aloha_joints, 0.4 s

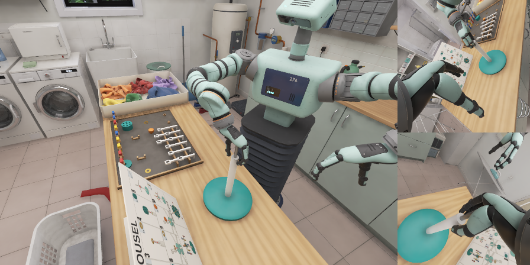R joints 86 30 -59 71 124 -82 -8, 524 39 222, 0 -2 -100, 5 100 -2, 30, tips 13 18 105, 18 60 105, 3 61 106. L joints -65 138 73 78 164 -72 -31, 503 294 309, 1 1 -100, -47 88 0, 81, tips 13 10 103, 18 -89 104, 3 -90 105. Torso joints 310. Base. Camera 935 231 647, -61 -51 -60, -66 75 2
[-1.140, 2.404, 1.269, 1.369, 2.856, -1.263, -0.537, 1.00, 0.013, 0.010, 0.103, 0.018, -0.089, 0.104, 0.003, -0.090, 0.105, 1.498, 0.517, -1.024, 1.242, 2.161, -1.435, -0.142, 0.38, 0.013, 0.018, 0.105, 0.018, 0.060, 0.105, 0.003, 0.061, 0.106, 0.310, 0.000, 0.000, 0.000]

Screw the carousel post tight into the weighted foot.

[-1.136, 2.404, 1.268, 1.374, 2.853, -1.261, -0.532, 1.00, 0.013, 0.010, 0.103, 0.018, -0.089, 0.104, 0.003, -0.090, 0.105, 1.542, 0.351, -0.945, 0.884, 2.484, -1.837, -0.590, 0.38, 0.013, 0.018, 0.105, 0.018, 0.060, 0.106, 0.003, 0.061, 0.106, 0.310, 0.000, 0.000, 0.000]
